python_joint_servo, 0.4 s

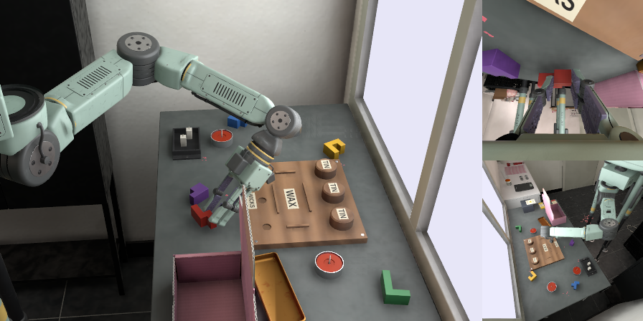R joints -41 95 102 96 47 100 -61, 582 -80 804, -70 -9 -71, 13 -99 0, 30. Torso joints 606. Base. Camera 237 -954 1672, 33 72 -61, 91 -42 0
arm.servo_j([-0.712, 1.666, 1.773, 1.683, 0.815, 1.748, -1.068])
arm.gripper.move(0.030)
torso.move(0.606)
base.move(0.000, 0.000, 0.000)

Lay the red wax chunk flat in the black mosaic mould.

arm.servo_j([-0.811, 1.742, 1.641, 1.757, 0.860, 1.731, -0.954])
arm.gripper.move(0.021)
